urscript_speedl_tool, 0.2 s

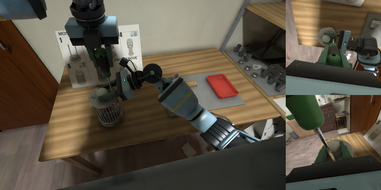R -159 392 314, -93 31 -18, -19 1 98, 40. L -118 249 318, -1 100 2, 100 1 9, 33. Base. Head -12 52. Camera 1337, 0 79 61, 100 0 0

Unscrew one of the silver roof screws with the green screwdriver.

speedl(in_tool([0.000, 0.000, 0.000, 0.00, 0.00, 0.00]), a=5) # right
rq_move(252) # right
speedl(in_tool([0.001, 0.006, 0.000, 0.03, 0.02, -2.11]), a=5) # left
rq_move(255) # left
set_base([0.000, 0.000, 0.00])
set_head([0.00, 0.00])
